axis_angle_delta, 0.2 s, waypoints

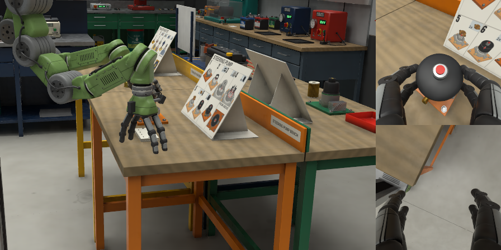R 385 -508 106, 1 0 -100, 52 -86 1, 126, tips 18 -74 147, 18 74 147, -18 74 147, -18 -74 147. L 537 97 129, 57 40 -71, 57 -82 1, 79, tips 19 49 147, 18 -46 147, -18 -44 146, -18 48 146. Base. Camera 76 -1945 589, 29 92 -28, 96 -29 2

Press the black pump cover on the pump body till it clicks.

right position: 0.0 0.0 0.0; index: 0.0 0.0 0.0; middle: 0.0 0.0 0.0
left position: 0.0 0.0 -1.5; rotation: -0.69 0.70 -0.18 0.1; gripper: 6.4; thumb: 0.0 -3.0 -0.4; index: 0.0 4.5 -1.2; middle: 0.0 4.4 -1.2; ring: 0.0 -4.9 -1.3
base: 0.0 0.0 0.0
